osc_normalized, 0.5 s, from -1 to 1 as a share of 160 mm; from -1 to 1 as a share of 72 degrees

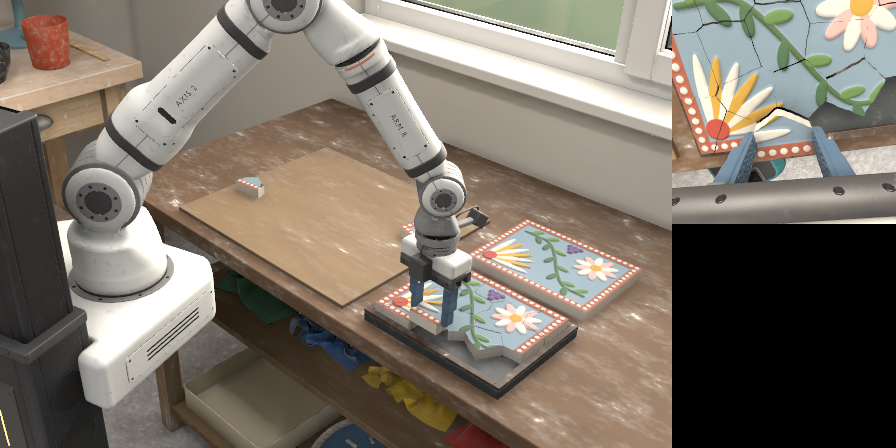R 297 -442 71, 0 0 -100, -35 -94 0, 57. Base. Camera -742 -825 873, 76 41 -51, 48 -88 1

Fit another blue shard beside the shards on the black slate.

[0.004, 0.005, -0.065, 0.000, 0.000, 0.000, 0.14, 0.000, 0.000, 0.000]
